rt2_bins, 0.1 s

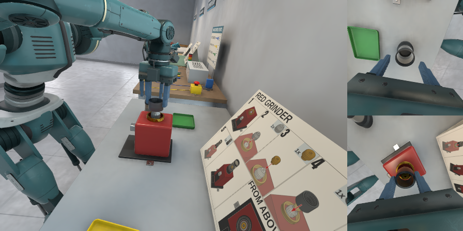R 488 -30 192, 1 0 -100, 99 -16 1, 49. L 402 198 127, 1 0 -100, -100 -6 -1, 77. Base. Camera 624 -562 408, -12 89 -43, 98 19 11

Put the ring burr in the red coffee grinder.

0 128 128 118 128 128 128 164 128 128 128 128 128 128 77 128 128 128
